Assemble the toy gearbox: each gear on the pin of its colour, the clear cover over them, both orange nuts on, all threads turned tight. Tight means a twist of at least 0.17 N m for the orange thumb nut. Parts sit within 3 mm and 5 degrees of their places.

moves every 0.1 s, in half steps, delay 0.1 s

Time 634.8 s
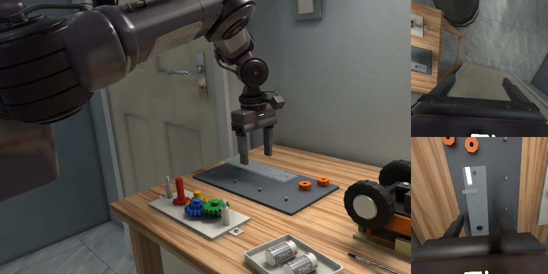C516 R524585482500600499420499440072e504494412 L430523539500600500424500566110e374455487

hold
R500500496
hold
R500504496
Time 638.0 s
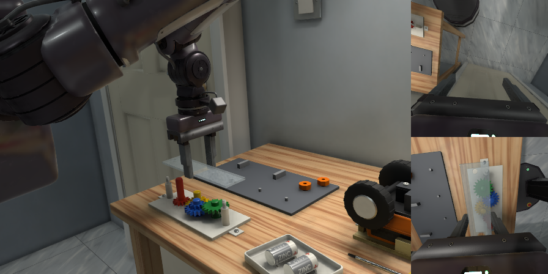C516 R488575441500600500422500437050e519480379 L430523539500600500424500566110e375455487

R484518482500498500500
R493510493
hold
hold
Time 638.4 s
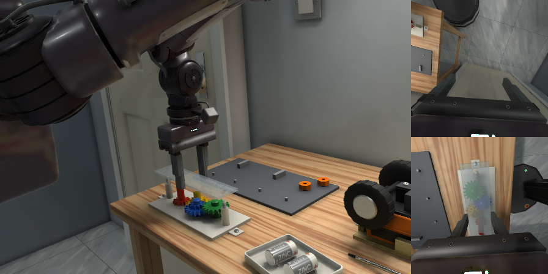C516 R486578439500600500423500436050e519481379 L430523539500600500424500566110e375455487

R500500498
R500500498
R500500498
R500504498
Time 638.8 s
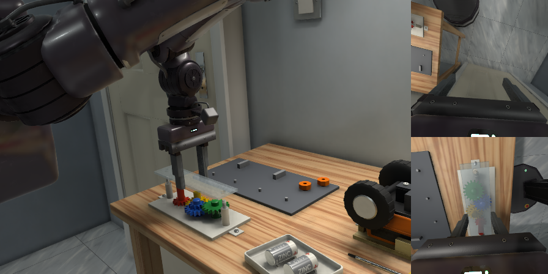C516 R486578439500600500423500436050e519481379 L430523539500600500424500566110e375455487

R500508498
R500510498
R498510498
R498510498
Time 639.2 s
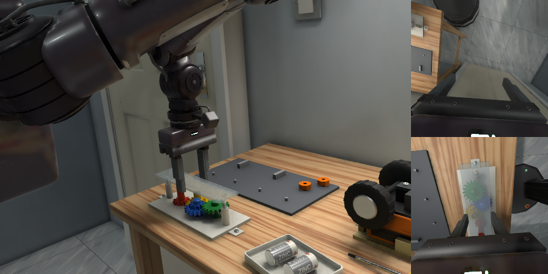C516 R486580439500600500423500436050e520482379 L430523539500600500424500566110e375455487

R500510498
R500510498
R498510498
R498510498
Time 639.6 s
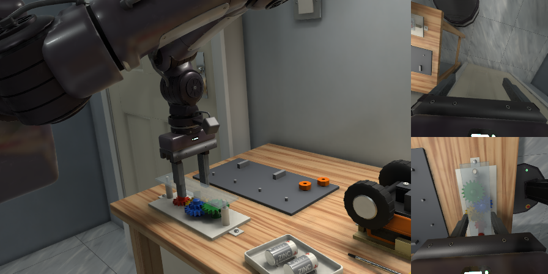C516 R486583439500600500423500436050e520484380 L430523539500600500424500566110e375455487

R500508500
R500508498
R500510498
hold
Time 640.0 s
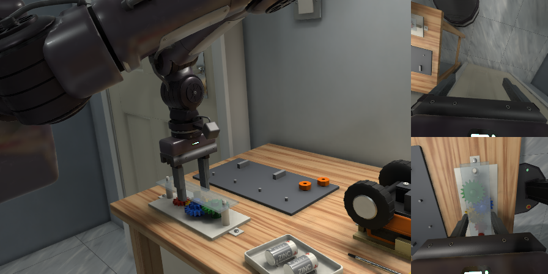C516 R486585439500600500423500436050e520485381 L430523539500600500424500566110e375455487

R500502498
hold
hold
R500498498
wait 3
R498500498500500500518
hold
hold
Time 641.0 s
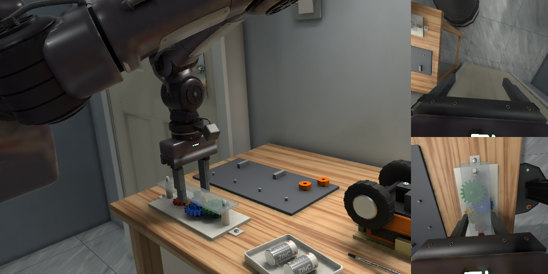C516 R486585439500600500423500436050e520485381 L430523539500600500424500566110e375455487

hold
hold
R500498498
R500496498500500500473
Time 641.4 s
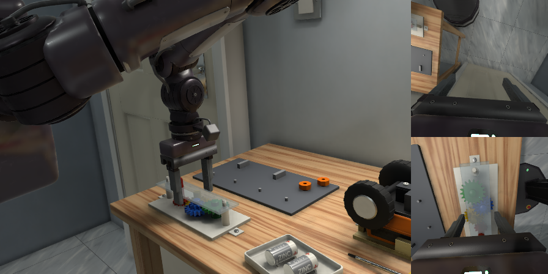C516 R486586439500600500423500436068e520485381 L430523539500600500424500566110e375455487

R502482498500496500500
R506468499500488500500
R531464505500464500500
R560468512500440500500
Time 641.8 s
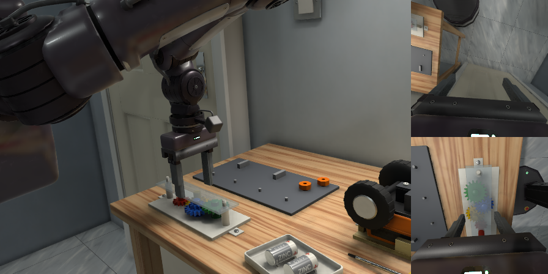C516 R489580439500600500432500426052e520482378 L430523539500600500424500566110e375455487

R576476514500430500500e496480482
R580484516500428500500e495480490
R580490516502426500500e496486496
R580496514502426500500e494490505
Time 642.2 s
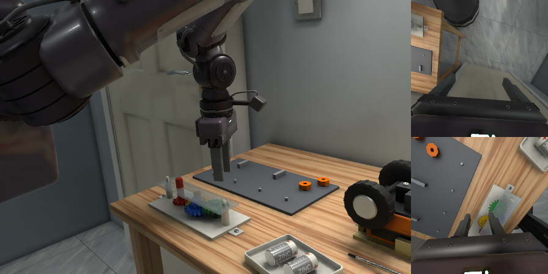C516 R506576443499600500480500402041e519478375 L430523539500600500424500566110e375455487

R580498516500426498500e499504510
R580500516500426498500e502514516
R578506516500426500500e502516520
R578508516500428500500e502520524
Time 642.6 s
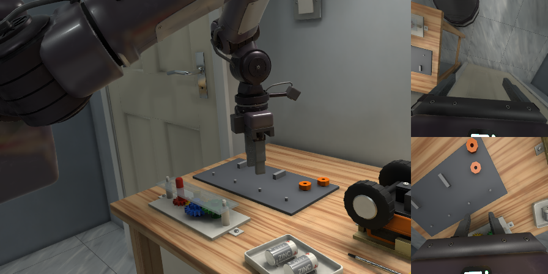C516 R524577447499600500536500407041e519480377 L430523539500600500424500566110e375455487

R578512514502428498500e503526528
R576516514502426498500e499524532
R570524515500428498500e500536538
R562530512500434500500e502546538
